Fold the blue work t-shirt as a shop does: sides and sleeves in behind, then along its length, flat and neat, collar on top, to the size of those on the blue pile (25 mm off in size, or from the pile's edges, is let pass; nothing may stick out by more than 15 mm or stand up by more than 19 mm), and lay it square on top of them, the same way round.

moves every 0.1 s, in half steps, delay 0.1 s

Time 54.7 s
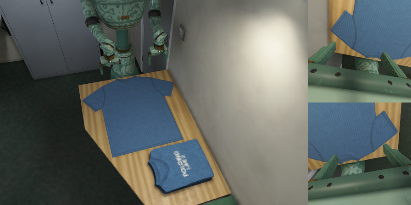C550 R439771540500600500405500470110e405717604 L517767565500600499404500471110e510718637

hold
B500498500
B499494500
B498489500
L496498500 B497483500
B497477500
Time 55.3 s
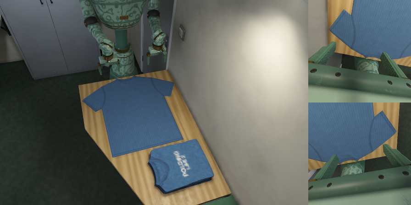C550 R436771540500600500405500470110e402717604 L514767564500600499404500471110e507718637

B496472501
B495468501
B494463500
B494460500
B494457501
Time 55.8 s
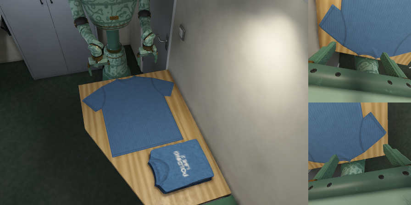C550 R419771537500600500405500470110e386717601 L496767562500600499404500470110e491718635

B493455501
B493454500
B493453500
B493453501
B493454501
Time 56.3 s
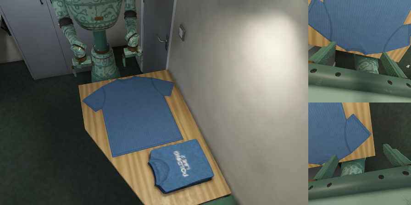C550 R394771533500600500405500469110e362717597 L472767558500600499405500470110e467718631

B493456500
B493458500
B494462501
R501498502 B495466501
B495470500
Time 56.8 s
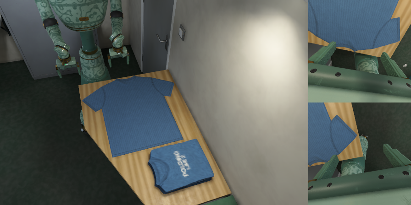C550 R372771529500600500405500469110e339717594 L449767555500600499405500470110e444718627

B496475500
B497479500
B498485500
B499491500
hold
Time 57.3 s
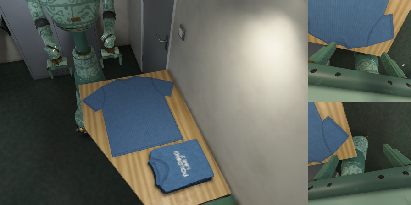C550 R360771528500600500405500469110e326717592 L437767553500600499405500470110e431718625

B500498503
B501495506
B501491509
B502488513
B503484517
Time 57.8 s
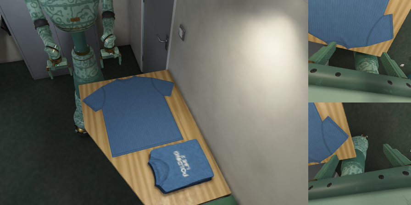C550 R360771526500600500406500467110e324717590 L437767553500600499405500468110e428718625

B503481520
B504478523
B505474527
B505471530
B505468533
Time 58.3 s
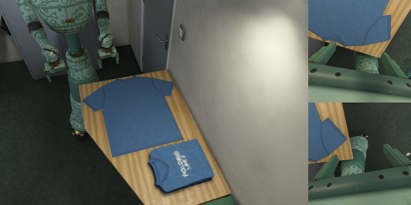C550 R359771520500600500409500459110e318717581 L433767553500600499408500460110e419718625

B506465536
B507462539
B508459542
B508457544
B508455547
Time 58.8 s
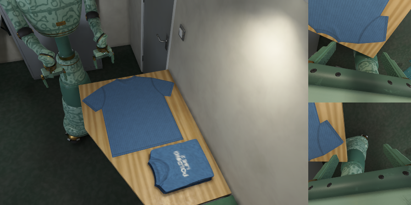C550 R357771509500600500416500446110e308717564 L425767553500600499415500447110e402718622

B509453549
B510451551
B510449553
B511447555
B511446556
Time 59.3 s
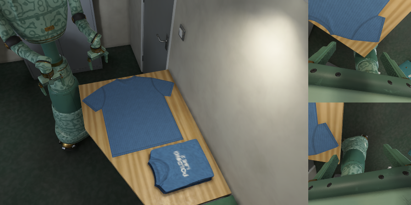C550 R357771495500600500428500431110e299717540 L416767551500600499427500432110e380718614

B511444558
B511443559
B512442560
B512441561
B512441562
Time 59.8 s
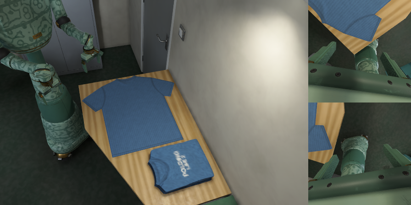C550 R361771478500600500445500417110e294717510 L406767546501600499444500417110e358718600

B512440562
B512440562
B513440562
B512442561
B512442560
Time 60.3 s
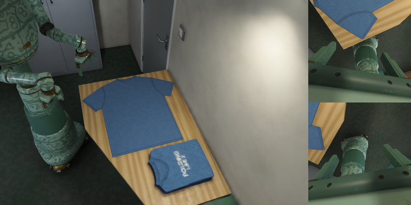C550 R369771462500600500466500406110e296717478 L397767539501600500465500406110e337718580

B512442560
B512443559
B511445558
B511446557
B511446555
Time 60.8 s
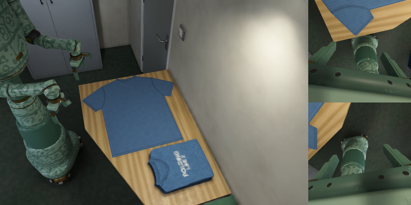C550 R380771449500600500487500401110e306717448 L390767530501600500487500401110e323718557

B510448553
B509451551
B509453549
B509454548
B508457545
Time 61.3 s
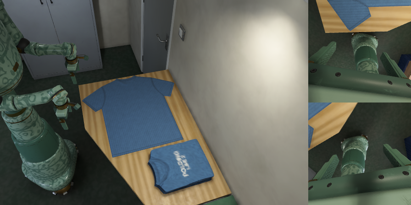C550 R391771440500600500507500400110e319717424 L386767521501600500506500400110e314718534

B508460542
B507463538
B506465536
B506468533
B505471530
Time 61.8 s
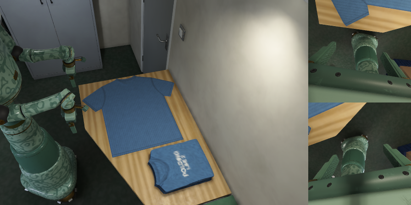C550 R401771435500600500522500402110e333717408 L384767514501600500521500402110e311718516

B504474527
B504477524
B504480520
B503484516
B502487513
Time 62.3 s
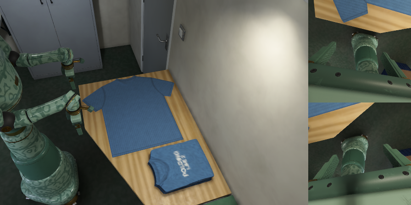C550 R408771432500600500531500405110e343717399 L383767510501600500530500405110e311718504

B501491510
B501494506
hold
hold
hold
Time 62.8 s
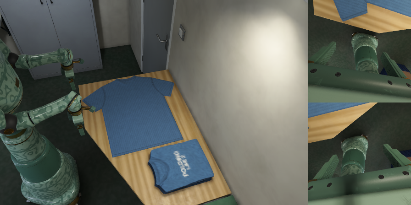C550 R410771432500600500533500406110e347717396 L383767508501600500532500405110e311718500

hold
hold
hold
R514500496500504496500 L501502506500494500500
R530502493501508493500 L502504513500488500500
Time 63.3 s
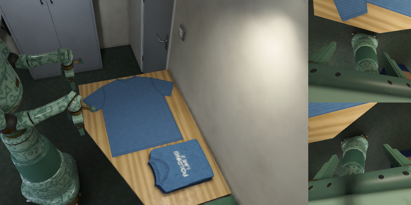C550 R410771432501600500533500405110e347717396 L383767509501600500533500405110e311718500

R541502487500512491500 L503506516500482500500
R546502485501514488500 L506506517500480500500
R550504485502514486500 L505508520500478500500
R554504483501516484500 L504508522500476500500
R558504482501518484500 L505508524500474500500
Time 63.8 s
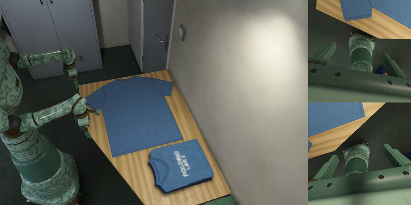C550 R422772428511599500521498402110e352716393 L384769513500600500549500413110e312717500

R560502483501518484500 L506510526500474500500
R562502482500518482500 L506510526502474499500
R564502481500518482500 L506510526502474499500
R564502481502518481500 L506510526500472500500
R561502480503518483500 L505508524500472500500
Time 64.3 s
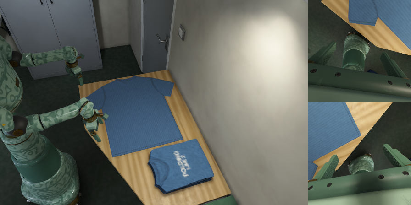C550 R439773423526597498503497400110e360714391 L386772521500600500569500428110e315716502

R559502481501516484500 L505508524500474500500
R556502482501516484500 L504508522500476500500
R550502485502516486500 L504508522500478500500
R546502485500514487500 L503508521502480499500
R541500487501512488500 L503506516502482499500
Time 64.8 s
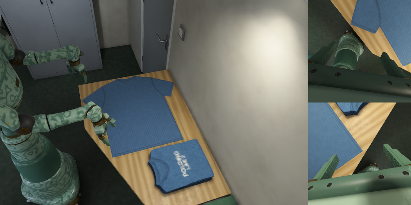C550 R455774419538592494488499401110e368710391 L388774527500600500584500446110e319715504

R532500489502510490500 L502504513500486500500
R519500493499506494500 L502502508500492500500
hold
hold
hold
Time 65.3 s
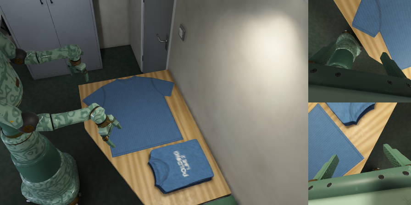C550 R461774417543590492481500402110e373707392 L388775529500600500589500454110e320714505

hold
hold
R500506500e499506498 L499504498e498506505
R498518501e497518504 L499516498e498518505
R497528499e494532510 L500528500e498530501
R497538499e494540512 L500538500e500538500
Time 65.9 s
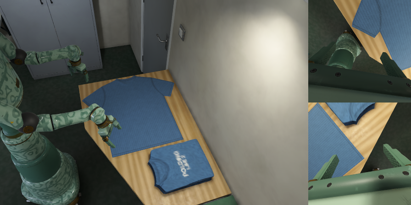C550 R461776417543590492482500402110e373709392 L388777529500600500588500453110e320716505

R501546497e496542511 L500546500e501540502
R500552500e499540512 L500552500e499542503
R501546502e498540510 L500546500e501542502
R500540500e496542506 L498540501e500542500
R499540498e495544504 L498540501e499542498
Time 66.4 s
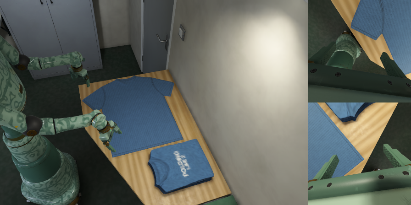C550 R461789417543590492482500402110e372720395 L388790529500600500589500453110e320727506

R497542499e496544506 L499542498e500542500
R498542501e496542506 L499542498e500542500
R500538500e498542505 L498538501e500542500
R500538500e498542505 L498538501e500542500
R500540500e496542506 L500540500e500542500
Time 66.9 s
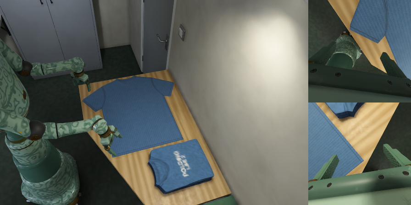C550 R460800417543590492482500402110e371732396 L388801529500600500588500453110e320738506

R499542498e498544505 L500542500e500542500
R500542500e498544505 L500542500e500542500
R498540501e496544506 L500542500e500542500
R498538501e497542508 L500540500e499542498
R500538500e497542508 L500536500e499542498
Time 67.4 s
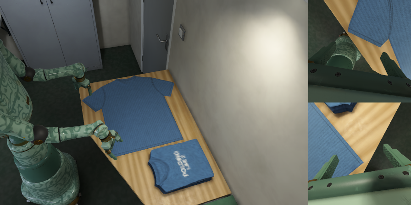C550 R460812417543590492482500402110e370743398 L388812529500600500589500453110e320750506

R500534500e495544509 L499534498e499544498
R500526500e492542511 L499526498e500542496
R498514501e493526512 L500514500e500524496
Re497506508
hold
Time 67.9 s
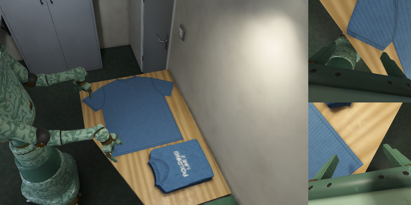C550 R460820417543590492482500402110e369754401 L388820529500600500589500453110e320760505

hold
hold
hold
L499498498
R499498498e495516503 Le500514496
Re492528506 Le501526493
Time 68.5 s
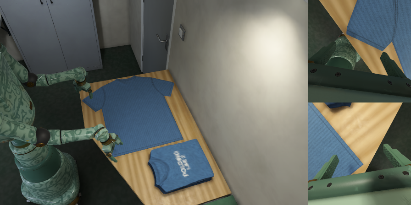C550 R460819417543590492482500402110e369754401 L388820529500600500589500453110e320760505

Re492536506 Le504532489
Re493536508 Le507534486
R500500500e494540510 Le508536485
Re494540510 Le508536485
Re496536511 Le511534486
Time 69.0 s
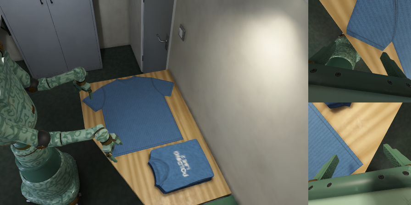C550 R460819417543590492482500402110e367763403 L388820529500600500589500454110e321768502

Re498530510 L500500500e511528486
R500500500e499522507 Le508520489
R500502500e500514504 L500502500
hold
hold
